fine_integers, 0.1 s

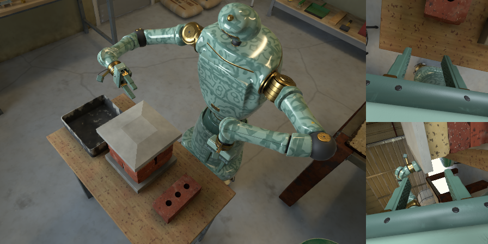R 522 -214 956, 9 96 -26, 0 -26 -97, 62. L 470 231 844, 22 1 -97, 2 -100 0, 56. Base. Camera 981 447 1762, -49 -39 -78, -70 71 9
52231,-21420,95602,-18302,610,-790,6212,47037,23060,84430,-31170,-235,-3507,5566,0,0,0

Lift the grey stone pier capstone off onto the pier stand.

52266,-21432,95572,-18300,613,-784,6212,48626,22193,81771,-31166,-264,-3505,4547,-4,-13,-1
